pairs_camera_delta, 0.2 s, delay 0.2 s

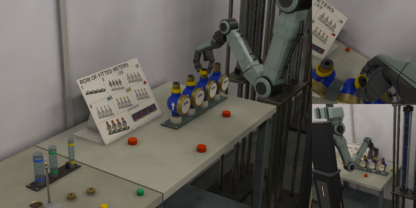R 238 -171 2459, 1 93 37, -71 -26 66, 37, tips 20 27 149, 31 83 150, 8 82 150, -14 52 67. Base. Camera 941, 0 -93 -37

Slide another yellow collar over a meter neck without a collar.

position x=+0 y=+19 z=+8 rotation rx=+0.1 ry=+0.0 rz=+0.1 grip=-14 thumb thumb_x=+0 thumb_y=+1 thumb_z=+0 index index_x=+0 index_y=+0 index_z=+0 ring ring_x=+0 ring_y=+0 ring_z=+0
